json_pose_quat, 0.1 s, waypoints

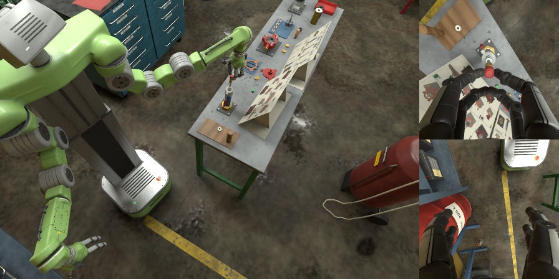R 434 -377 215, 0 0 -100, 0 100 0, 126, tips 18 -74 147, 18 74 147, -18 74 147, -18 -74 147. L 331 709 299, -1 1 -100, -88 48 2, 13, tips 18 14 146, 18 -15 146, -18 -6 144, -18 4 143. Base. Camera 794 -93 1261, -28 37 -88, 76 65 3
{"right": {"position": [0.434, -0.377, 0.215], "rotation": [0.001, 0.000, -1.000, 0.000], "gripper": 0.126, "thumb": [0.018, -0.074, 0.147], "index": [0.018, 0.074, 0.147], "middle": [-0.018, 0.074, 0.147], "ring": [-0.018, -0.074, 0.147]}, "left": {"position": [0.331, 0.709, 0.299], "rotation": [0.005, 0.511, -0.860, -0.006], "gripper": 0.013, "thumb": [0.018, 0.014, 0.146], "index": [0.018, -0.015, 0.146], "middle": [-0.018, -0.006, 0.144], "ring": [-0.018, 0.004, 0.143]}, "base": [0.000, 0.000, 0.000]}

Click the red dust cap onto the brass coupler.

{"left": {"position": [0.331, 0.709, 0.291], "rotation": [0.001, 0.510, -0.860, 0.000], "gripper": 0.000, "thumb": [0.018, -0.003, 0.138], "index": [0.020, 0.010, 0.134], "middle": [-0.018, 0.010, 0.135], "ring": [-0.018, -0.012, 0.134]}, "base": [0.000, 0.001, 0.000]}
